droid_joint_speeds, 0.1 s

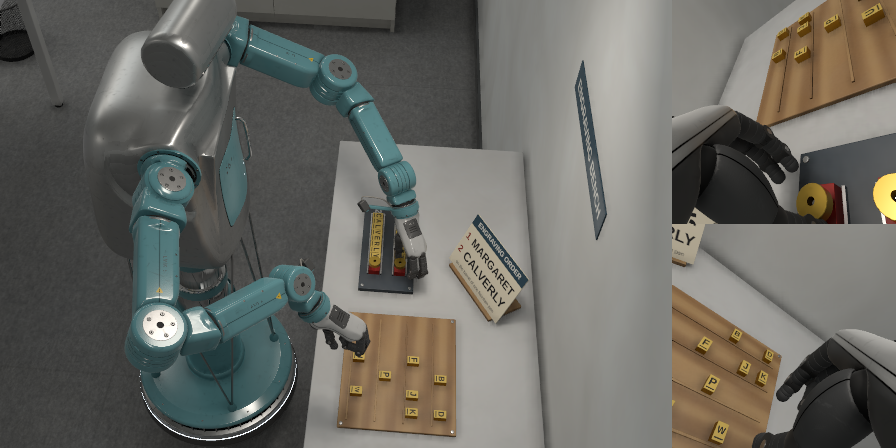R joints 67 86 -81 131 39 -63 74, 407 -371 977, 0 0 -100, 97 -24 0, 21, tips 15 22 124, 15 72 126, 6 43 74. L joints 73 6 -99 60 76 -33 -1, 532 -56 845, 0 0 -100, -53 85 0, 46, tips 21 -10 125, 24 -72 126, 6 -72 125. Torso joints 363. Base. Camera 457 -1265 2446, -5 64 -77, 100 8 0

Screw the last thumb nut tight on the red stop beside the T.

[0.00, 0.02, 0.00, 0.01, 0.00, 0.01, 0.00, 0.79, 0.000, 0.000, 0.000, 0.000, 0.000, 0.000, 0.000, 0.000, 0.000, -0.03, -0.20, 0.05, -0.25, 0.06, -0.02, -0.11, 0.68, -0.017, -0.019, -0.004, 0.000, 0.000, 0.000, 0.000, 0.000, 0.000, 0.000, 0.000, 0.000, 0.00]
